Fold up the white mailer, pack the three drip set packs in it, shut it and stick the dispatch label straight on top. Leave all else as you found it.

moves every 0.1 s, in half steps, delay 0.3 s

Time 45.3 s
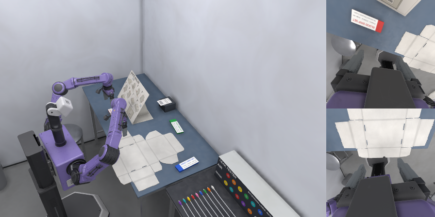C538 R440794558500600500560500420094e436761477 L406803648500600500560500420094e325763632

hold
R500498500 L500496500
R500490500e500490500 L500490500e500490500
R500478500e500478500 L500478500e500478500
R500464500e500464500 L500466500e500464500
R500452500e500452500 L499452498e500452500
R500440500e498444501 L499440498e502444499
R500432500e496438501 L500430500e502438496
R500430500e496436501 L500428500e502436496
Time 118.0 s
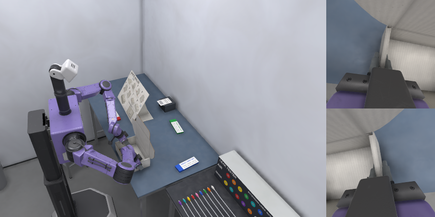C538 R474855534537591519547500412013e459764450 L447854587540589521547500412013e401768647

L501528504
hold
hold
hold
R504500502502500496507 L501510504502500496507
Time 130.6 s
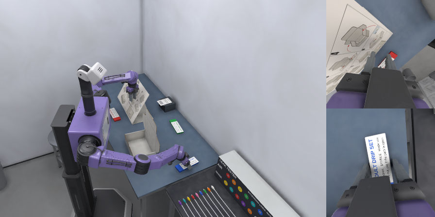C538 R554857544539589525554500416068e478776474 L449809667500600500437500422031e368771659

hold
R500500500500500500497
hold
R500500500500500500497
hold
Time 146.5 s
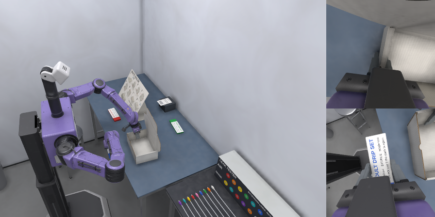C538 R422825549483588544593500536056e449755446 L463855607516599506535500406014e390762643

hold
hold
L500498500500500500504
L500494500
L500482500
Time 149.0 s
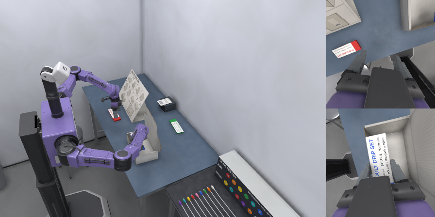C538 R467830571483588543593501536056e455761469 L422814629506600501489501401080e342750663

hold
hold
L498500501
hold
R498504501e500494503 Le503486500
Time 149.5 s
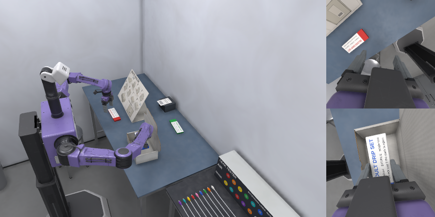C538 R472830575483588544593500536056e455763473 L405811639501600500468500405080e324758663

R501530502e499508508
R504562502e498524517
R506588501e495544517
R504596502
R503596500
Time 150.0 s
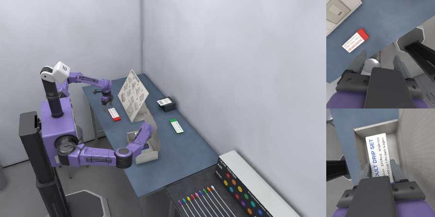C538 R473831575483588544593500536056e455763474 L405811639500600500467500406080e324757663

R500592500
R500578500
R502560499
R500538500
hold
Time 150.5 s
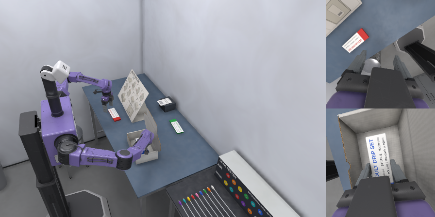C538 R473848575483588544593501536056e454771477 L405811639500600500467500406080e324756663

hold
hold
hold
R500500500500500500516 L509520534500522500500
L516540569500546500500
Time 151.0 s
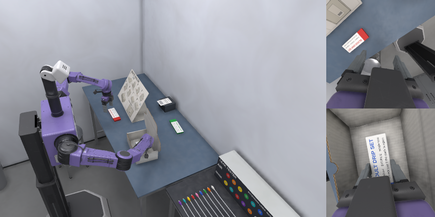C538 R473856575483588544593500536056e454775479 L405811639500600500467500406080e324756663

L525558598500568500500
R500496500 L526566612500578500500
R497476500 L526568612500580500500
R496450498e505474481 L523568609502580499500
R495418497e508458475 L515572603502572499500
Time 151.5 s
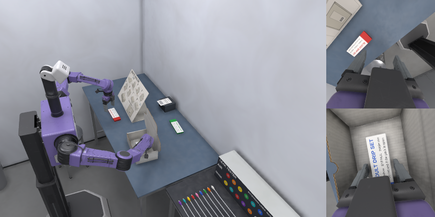C538 R473856575483588544593500536072e454775479 L407815646500600500452500412080e324756663

R495394497e509448473 L509578598502562499500
R493378498e508440471 L490594590502542499500
R494376492498502501500 L477606580
R492398455493512501500 L474586557
R490424413486524501500 L481554533
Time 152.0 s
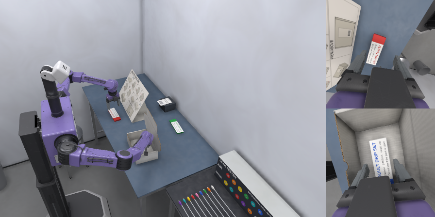C538 R473847575483588544593500536072e455770476 L411828666499600499417499444080e329756664

R488450376481532502500e485436394 L490524513
R488462356477538503500e477446388
R487468349477540503500
R487470349474542503500
R487472349474542503500
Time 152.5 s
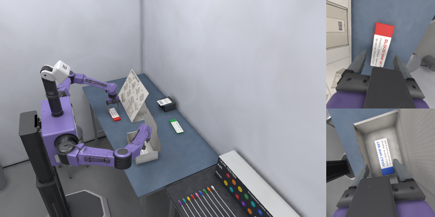C538 R471828566487590541596501527072e455757466 L407843676499600500412499453080e330758664

R484470349474542503500e446470394
R485470346474540503500e439480395
R485470346474540503500e433490397
R485470346474540503500e427498399
R485470346474542503500
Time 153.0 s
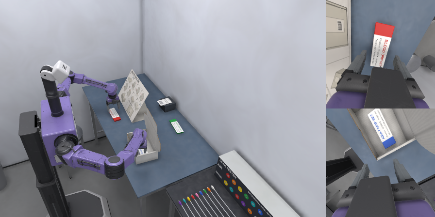C538 R469822539495596529600505500072e447749445 L407843676500600500412500453080e330758664

R483470347474542503500
R483470347474542503500
R483470347474542503500
R484470354475540504500
R490478391480530503500
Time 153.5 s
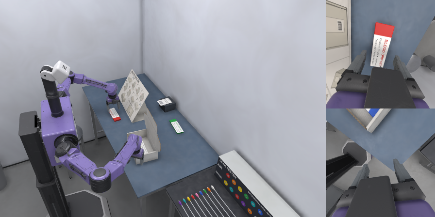C538 R467816510500599515596504474072e434749426 L407843676500600500412500453080e330758664

R493488434
R496496470
hold
hold
hold
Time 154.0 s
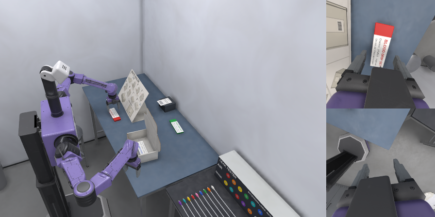C538 R464811486501600502588500452072e420755414 L407843676500600500412500453080e330758664

L500528500500500500497
L500558503
L500588503
L498594504
L500572503
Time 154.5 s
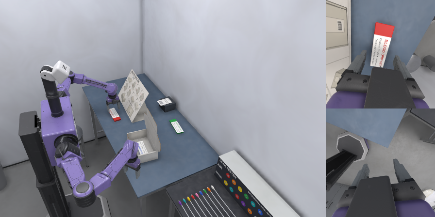C538 R464811485500600500587500451072e419755414 L407843676500600500412500453077e330758664

L498544501
hold
hold
hold
L500500500500500500497
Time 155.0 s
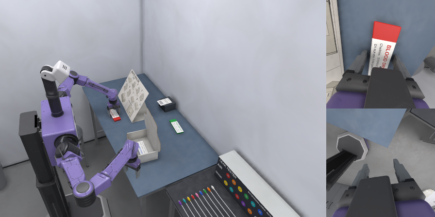C538 R464811485500600500587500451072e419755414 L407857677499600500412499453077e336760664

hold
L500500500500500500497
hold
L500500500500500500497
hold
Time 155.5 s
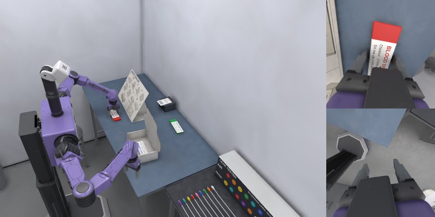C538 R464811485500600500587500451072e419755414 L407858677500600500412500453074e337760664

L500500500500500500497
hold
L500498500500500500497
hold
L500498500500500500497
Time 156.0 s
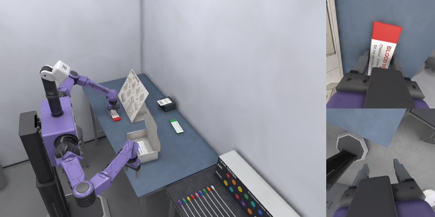C538 R464811485500600500587500451072e419755414 L407858677500600500412500453065e337760664

hold
L499500498500500500497
hold
hold
L500500500500500500497
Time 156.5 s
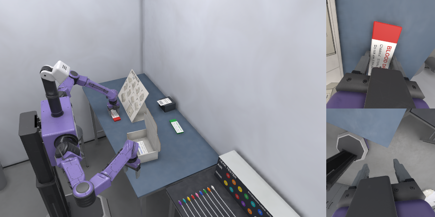C538 R464811485500600500587500451072e419755414 L407858677500600500412500453059e337760664

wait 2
L508454491
L518408481
L532368467
L542358454e484480500
L560372431500504500500
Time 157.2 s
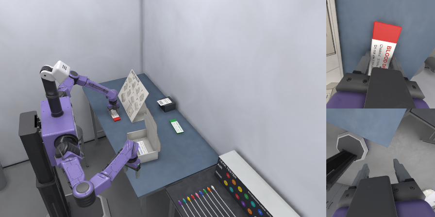C538 R464811485500600500587500451072e419755414 L407857677499600500412499453056e336760664

L578396415500506500500
L594430397500508500500
L604458386500508500500
L610478379500508500500e621468485
L611488376500510500500e628478477
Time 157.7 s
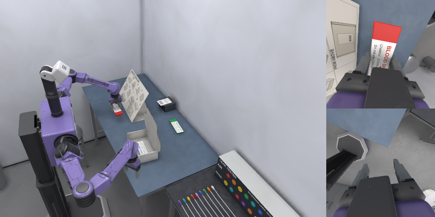C538 R464811485500600500587500451072e419755414 L416834668500600500411500454056e335756664

L611494373500510500500
L607496371500510500500
L605498368499508498500
L598500363499508498500e622492441
L591502358e614494435
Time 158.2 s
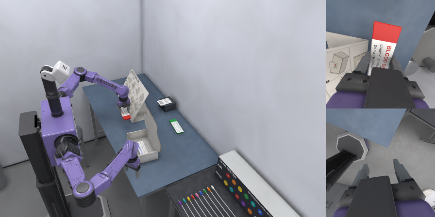C538 R464811485500600500587500451072e419755414 L435829646500600501409500459056e357750661

L582502353e611498427
L574506349e606504421
L567506347e596502416
L563506345e594506407
L562508343500502500500e590512398
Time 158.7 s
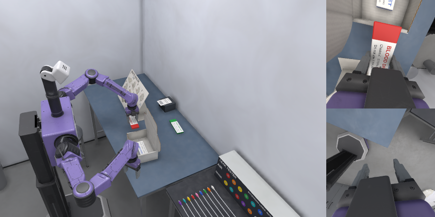C538 R464811485500600500587500451072e419755414 L454829621500600500407500463056e380748650

L563506345e585514389
L560508350e574518387
L544506388e551514413
R500500500 Le529512449
L510500471
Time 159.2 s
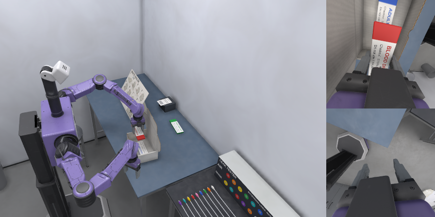C538 R464811485500600500587500451072e419756414 L466830592499600500407500464056e398749633

hold
L500500500499500498500
L500500500
L500506500
L503536500
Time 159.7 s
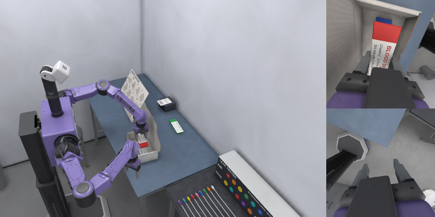C538 R464811485500600500587500451072e419755414 L471831578499600500407500464056e404751622

L504572502
L505606503
L505618503e511572478
L504604502
L501580502
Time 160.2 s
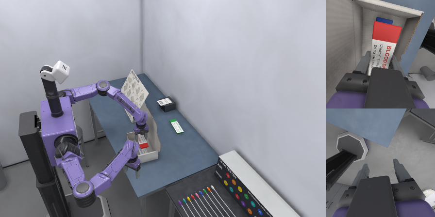C538 R464811485500600500587500451072e419755414 L472834578500600500407500464056e405753621

L501548502
hold
hold
hold
hold
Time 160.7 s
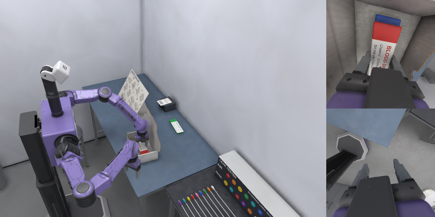C538 R464811485500600500587500451072e419755414 L472852578499600500407500464056e406764618

R531502465506502498503 L500502500500500500516
R563506432511504494504 L498498501500500500517
R593508398515506490500 L497480500
R603510382517506489500 L495456497
R606512377517508489500 L492430499
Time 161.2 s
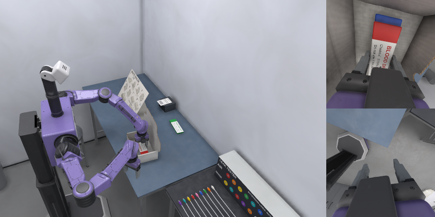C538 R464811485500600500587500451074e419756414 L472853578500600500407500464072e406764617

R608510378517508489500 L490412503e490446526
R609510377516508488500 L489398509e485438530
R609510377516508488504 L484394515500498500500e479440537
R611510376516508488500 L460410537500488500500
R606508382516506488500 L432432562500476500500
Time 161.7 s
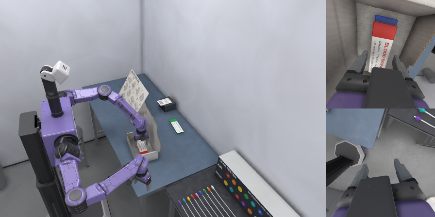C538 R482813465506599511585501448076e411762410 L472846578500600500407500464073e406759620

R580504411 L408452584500466503500
L394462598500460503500e410444602
R521498478502502496500 L388464600500458503500e401452600
L386466601498456501500e391462597
L385466599498456501500e382464589
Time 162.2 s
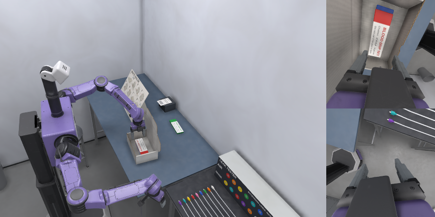C538 R502815443513597521583501444080e413761410 L464830586501600500410501456073e398747631

L386466598500456503500e376472581
L386466598500458503500e371482572
L386466598500458503500
L386466601501458502500
L386468601501458502500
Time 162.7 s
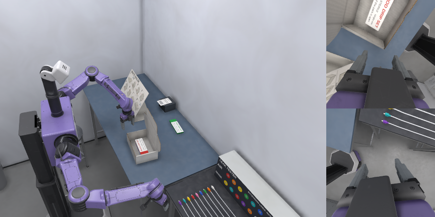C538 R504815440514597522583501444080e414760411 L444823604501600500425501434073e378739649

L386468601501456502500e342534542
L386468598500456503500
L386468598500456503500
L393470593500460503500
L420478569500470503500
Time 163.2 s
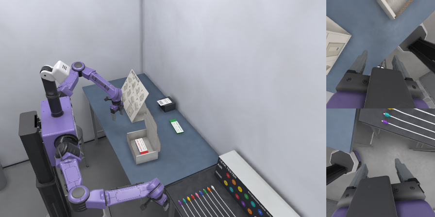C538 R504815440514597522583500444080e414760411 L423817623501600500445501416073e351739660

hold
hold
hold
hold
hold
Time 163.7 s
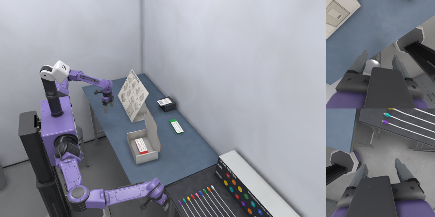C538 R504815440514597522583500444080e414760411 L405811638501600499466500406073e325752663

hold
hold
L498500501
R498500501 L498500501
R498500501
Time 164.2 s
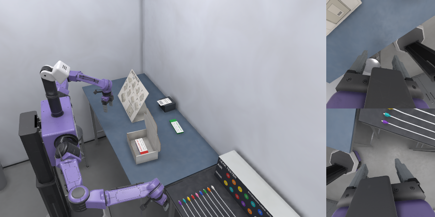C538 R504815440514597522583500444080e414760411 L405811639500600500467500405073e324753663

hold
L498500501
hold
hold
R500496500 L500494500
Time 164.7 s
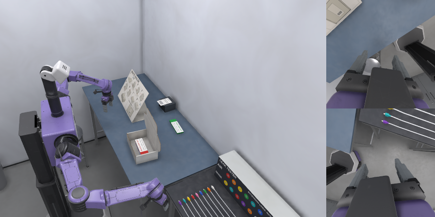C538 R504815440514597522583500444080e414760411 L405811639500600500467500405073e324753663

R500482500e500482500 L500482500e497486500
R500462500e500464500 L500462500e497468500
R500444500e500448500 L500444500e497450500
R500434500e500440500 L498436501e497442500
R500438500e500440500 L498438501e497440500
R500450500e500442500 L500450500e500444500
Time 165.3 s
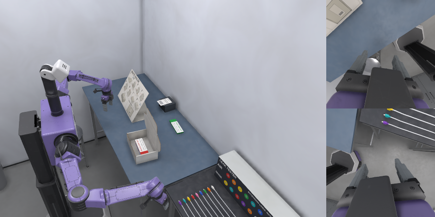C538 R504812440514597522583500444080e414759411 L405808639500600500467500405073e324752663

Le501464502
R500486500
hold
hold
hold
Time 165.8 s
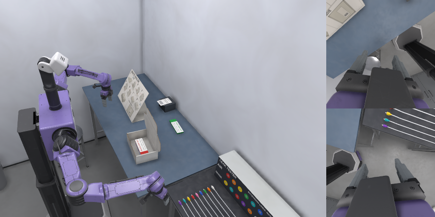C538 R504802440514597522583500444080e414748411 L404799639500600500467500405073e324742663

hold
B500500501
B502500507
B506500516
B511500529
R504500505 L500502503 B515501542
L501502504 B518501554
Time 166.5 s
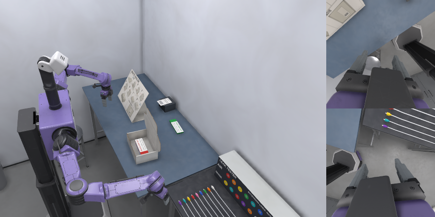C538 R505802441514597522583500444080e415747411 L404798640500600500468500405073e324741663

R503500508 B521501563
L497500502 B524502571
B527502580
R500500503 L498500501 B529503587
R501500504 B531503591
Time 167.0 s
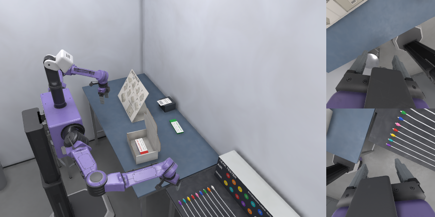C538 R521802465511597523589500455080e436747424 L396798649499600500480500402073e313741662

B532504595
L497500502 B533504595
B533504594
B533504591
B532504588
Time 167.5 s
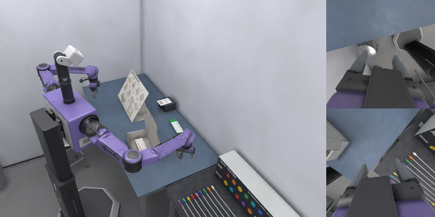C538 R544802523505597526598500481080e473747460 L374798665500600500507500400073e290742655

B530504583
L500500500 B528503575
B525503567
R499498496 B523503559
B519502551
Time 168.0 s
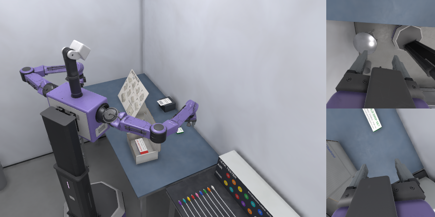C538 R550802592497597526599500512080e502746510 L344798676500600500537500407073e268742640

B516502539
R502498496 L502500499 B511502529
R501498494 B508502519
B503502509
R502500493 L502498499
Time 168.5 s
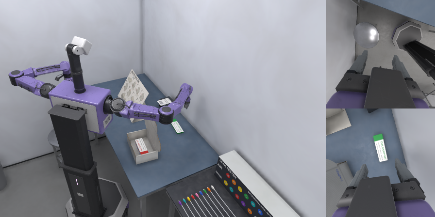C538 R543802637492597524595500531080e512747547 L324798678500600499555500417073e257742627

hold
L502498499
hold
hold
R497540502 B500500500
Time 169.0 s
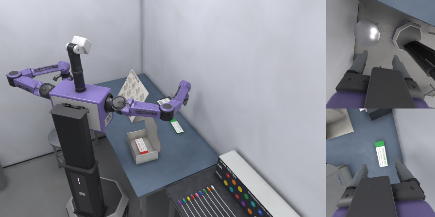C538 R541802643491597524594500534080e513747553 L321798678500600500558500419073e255741626

R497578502
R495616504
R497630505
R495634507
R495636507502498499500
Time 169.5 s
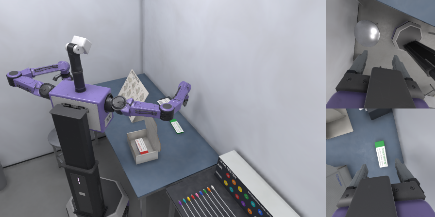C538 R541806643491597524594500534080e513747553 L321798677500600500558500419073e255741625

R494636505
R495630504
R497598502
hold
hold
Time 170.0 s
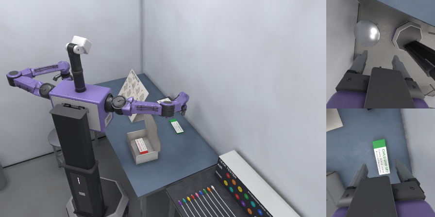C538 R540830645490597524594501535080e513746560 L321798678500600500558500419073e255741625

R502508499
R500502500499500498500
hold
hold
R500500500
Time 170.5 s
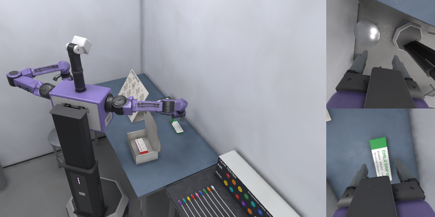C538 R539843645491597524594500535080e514746566 L321798678500600500558500419073e255741625

R500504500500500500497
R502526499
R502554499
R502580499
R502588499
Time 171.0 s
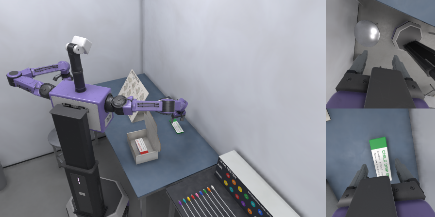C538 R539843645491597524594500535077e514746567 L321798678500600500558500419073e255741625

R502568499
hold
hold
hold
R500502500
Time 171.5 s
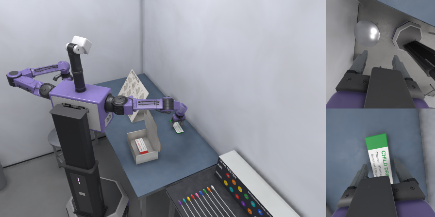C538 R540855645491597524594500535077e513749575 L321798678500600500558500419073e255741625

R500502500500500500497
hold
R500500500500500500497
hold
R500498500500500500497
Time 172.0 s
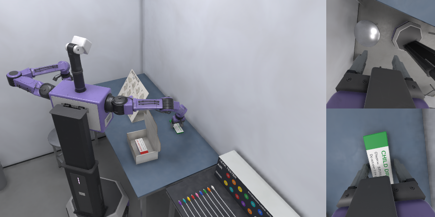C538 R540857645491597524594500535074e513750576 L321798677500600500558500419073e255741625

hold
R500500500500500500497
R500500500
R500500500500500500497
hold
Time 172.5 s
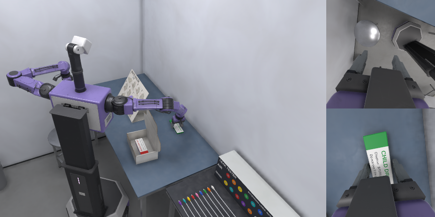C538 R540857645491597524594500535068e513750576 L321798677500600500558500419073e255741625

R500500500500500500497
hold
R500500500500500500497
hold
R500500500500500500497
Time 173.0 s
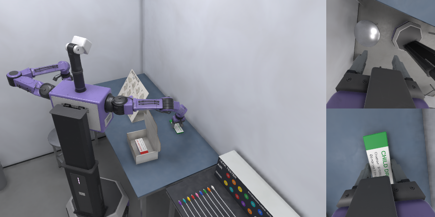C538 R540857645491597524594500535059e513750576 L321798677500600500558500419073e255741625

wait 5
R502500499
hold
hold
R494458492
R486418488e507478425
R480378485
R478362485
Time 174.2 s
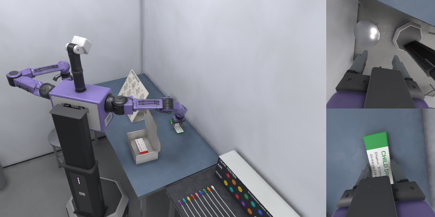C538 R540857645491597524594500535057e513750576 L321798677500600500558500419073e255741625

R484356490
R495356497
R510358510
R524366517
R522400518
